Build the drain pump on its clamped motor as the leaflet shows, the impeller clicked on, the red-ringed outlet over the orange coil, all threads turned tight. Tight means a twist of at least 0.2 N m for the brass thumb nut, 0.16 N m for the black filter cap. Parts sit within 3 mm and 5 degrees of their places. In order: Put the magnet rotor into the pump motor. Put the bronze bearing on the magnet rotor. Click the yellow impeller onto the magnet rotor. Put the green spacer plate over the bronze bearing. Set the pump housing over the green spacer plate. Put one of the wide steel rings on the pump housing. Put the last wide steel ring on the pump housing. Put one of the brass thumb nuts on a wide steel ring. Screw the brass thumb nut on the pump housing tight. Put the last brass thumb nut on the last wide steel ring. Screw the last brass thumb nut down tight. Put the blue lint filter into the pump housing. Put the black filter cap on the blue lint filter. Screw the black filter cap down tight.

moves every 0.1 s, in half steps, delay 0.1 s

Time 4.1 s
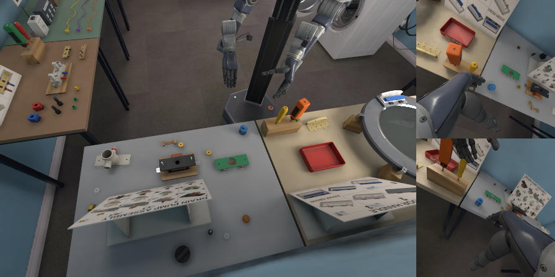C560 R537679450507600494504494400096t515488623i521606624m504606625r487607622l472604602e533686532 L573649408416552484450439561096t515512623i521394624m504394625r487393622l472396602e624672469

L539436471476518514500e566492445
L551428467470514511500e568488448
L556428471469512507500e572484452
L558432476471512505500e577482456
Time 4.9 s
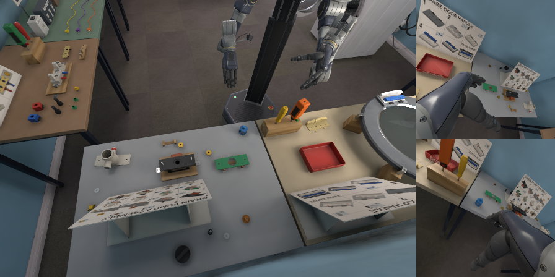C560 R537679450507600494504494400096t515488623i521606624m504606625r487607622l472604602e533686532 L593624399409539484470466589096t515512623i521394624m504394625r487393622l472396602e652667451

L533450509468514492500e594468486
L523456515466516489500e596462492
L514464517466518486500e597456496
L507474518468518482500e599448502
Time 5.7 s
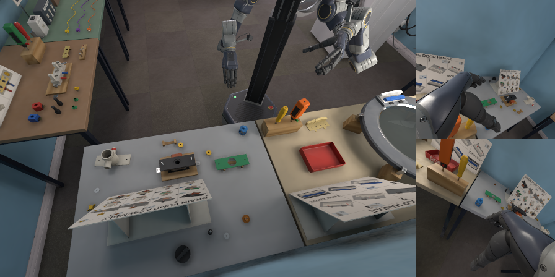C560 R537679450507600494504494400096t515488623i521606624m504606625r487607622l472604602e533686532 L601614405416552487493513599096t515512623i521394624m504394625r487393622l472396602e695647450

L519542511493510485500e575438542
L528550509499508486500e570440549
L533552509503506488500e559442550
L539552510507502489500e553444553
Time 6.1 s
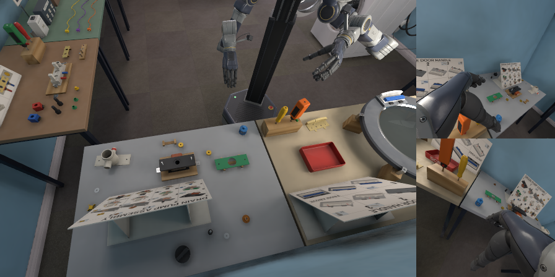C560 R537679450507600494504494400096t515488623i521606624m504606625r487607622l472604602e532686532 L606624406422561491502517599096t515512623i521394624m504394625r487393622l472396602e712634459

L543554509508500491500e547446555
L545552508508498494500e538446554
L546548506508496494500e528456547
L545542508509494495500e522458544
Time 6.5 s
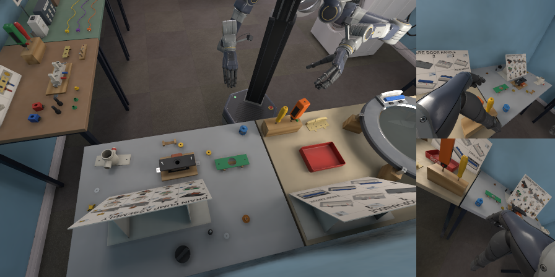C560 R537679450507600494504494400096t515488623i521606624m504606625r487607622l472604602e533685532 L615636408425566494502511599096t515512623i521394624m504394625r487393622l472396602e722622472

L543538509510494497500e519460543
L540534509509494498500e517462540
L537528508507494499500e513472536
L533522506507494499500e507474528
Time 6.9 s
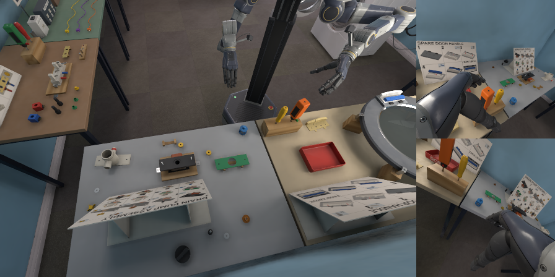C560 R537679450507600494504494400096t515488623i521606624m504606625r487607622l472604602e533685532 L626645409427568495497504600096t515512623i521394624m504394625r487393622l472396602e727612483

L528518506504494499500e506478523
L522514505504494499500e504484517
L515510506e500486510
L509506505
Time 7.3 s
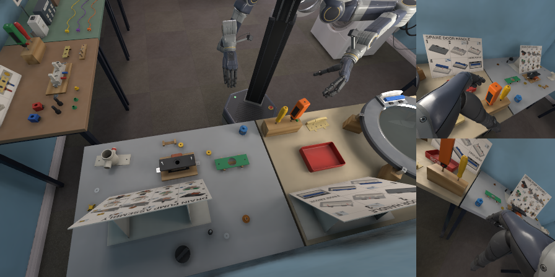C560 R537679450507600494504494400096t515488623i521606624m504606625r487607622l472604602e532686532 L631649410427568495493500600096t515512623i521394624m504394625r487393622l472396602e728608488

hold
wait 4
L498498504
hold
L498498504
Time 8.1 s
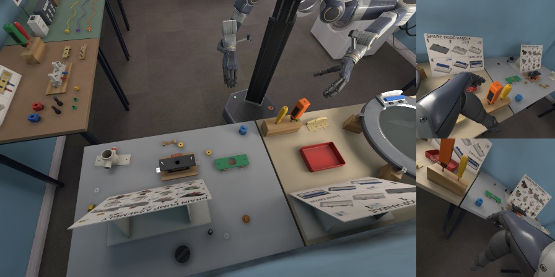C560 R537679450507600494504494400096t515488623i521606624m504606625r487607622l472604602e532686532 L631649410427568495493500600096t515512623i521394624m504394625r487393622l472396602e728608488

hold
hold
R494498502499504496500 L500498503500498500500
R485496504500510490500
R474494506501518482500
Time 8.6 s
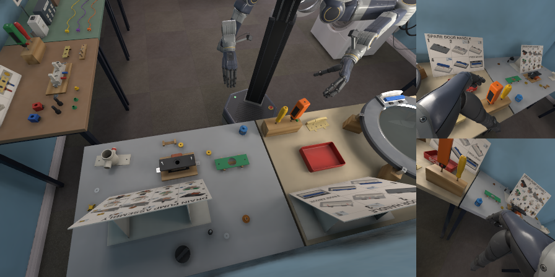C560 R537679450509599494502494400096t515488623i521606624m504606625r487607622l472604602e533686532 L631649410427568494492500600096t515512623i521394624m504394625r487393622l472396602e728608488

R464494506502526473500
R454494506499534467500
R447494507497538464500 L500498503
R446498510493540462500
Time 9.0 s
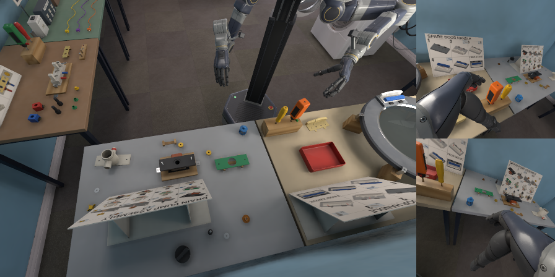C560 R529678451528595490479496402096t515488623i521606624m504606625r487607622l472604602e533686533 L631649411427568494492500600096t515512623i521394624m504394625r487393622l472396602e728608488

R446500513490542462500
R448504511486540463500
R448506511484540464500
R453508512483536470500
